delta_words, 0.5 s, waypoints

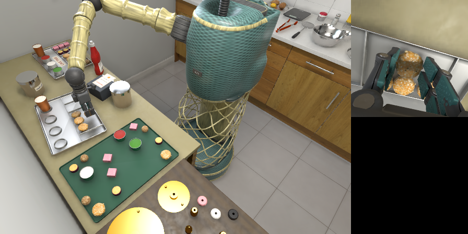R -463 881 832, 0 100 0, 56 0 -83, 46. Base. Camera 938, 2 74 67, 100 -2 0

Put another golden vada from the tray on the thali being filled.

R right 1 near 1 tipaway 0 close 1 B500500499
